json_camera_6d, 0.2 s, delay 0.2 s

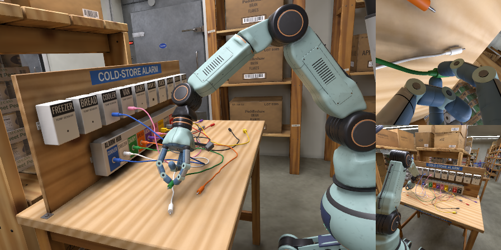R -40 154 682, -15 94 -30, -36 -34 -87, 17, tips 0 27 100, 11 2 142, -11 2 142. Base. Camera 371, -8 -96 -26
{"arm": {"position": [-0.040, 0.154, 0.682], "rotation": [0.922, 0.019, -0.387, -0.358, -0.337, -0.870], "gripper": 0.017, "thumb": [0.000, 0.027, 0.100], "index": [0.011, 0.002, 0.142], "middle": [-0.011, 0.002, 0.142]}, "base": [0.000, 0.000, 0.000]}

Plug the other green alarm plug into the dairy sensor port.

{"arm": {"position": [-0.047, 0.088, 0.723], "rotation": [0.773, 0.101, -0.626, -0.561, -0.353, -0.749], "gripper": 0.003, "thumb": [0.000, 0.027, 0.100], "index": [-0.005, -0.001, 0.134], "middle": [0.004, -0.001, 0.133]}, "base": [0.000, 0.000, 0.000]}
